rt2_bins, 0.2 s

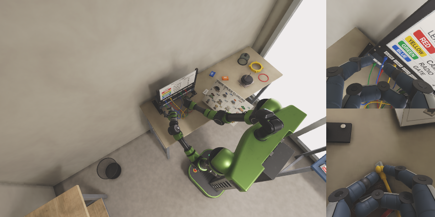R 650 -256 868, -15 -54 -83, -99 13 10, 0, tips 0 -12 145, 12 13 146, -12 -22 98. L 660 95 1151, 81 -21 -55, 14 -83 53, 0, tips 0 13 146, 12 -21 146, -12 22 97. Base. Camera 146 537 2552, 35 -27 -89, -68 -73 -5

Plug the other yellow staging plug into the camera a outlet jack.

0 128 128 128 129 125 127 255 128 128 128 128 128 128 128 128 128 128 128 128 128 128 128 255 128 128 128 128 128 128 128 128 128 128 128 128
